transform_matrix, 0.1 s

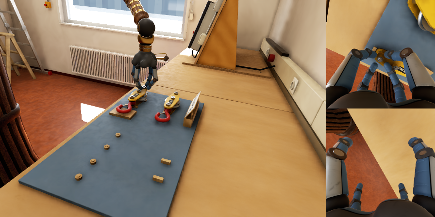R 353 -669 1253, 1 -1 -100, 17 -99 1, 195, tips 0 -110 179, 109 0 179, 0 109 179, -109 0 179. L 557 352 1030, 0 0 -100, 93 -37 0, 36, tips 0 28 178, 28 -1 179, -1 -27 179, -27 1 179. Base. Camera 771 -603 1416, -9 88 -47, 99 15 8
right matrix: 0.985 0.172 0.008 0.353 0.172 -0.985 -0.007 -0.669 0.007 0.008 -1.000 1.253; gripper: 0.195; thumb: 0.000 -0.110 0.179; index: 0.109 0.000 0.179; middle: 0.000 0.109 0.179; ring: -0.109 0.000 0.179
left matrix: 0.373 0.928 -0.001 0.557 0.928 -0.373 0.000 0.352 -0.001 -0.001 -1.000 1.030; gripper: 0.036; thumb: 0.000 0.028 0.178; index: 0.028 -0.001 0.179; middle: -0.001 -0.027 0.179; ring: -0.027 0.001 0.179
base: 0.000 0.000 0.000

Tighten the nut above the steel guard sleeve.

left matrix: 0.304 0.953 -0.002 0.557 0.953 -0.304 -0.001 0.352 -0.001 -0.002 -1.000 1.030; gripper: 0.038; thumb: 0.000 0.028 0.179; index: 0.029 -0.001 0.179; middle: 0.000 -0.029 0.179; ring: -0.028 0.000 0.179
base: 0.000 0.000 -0.001
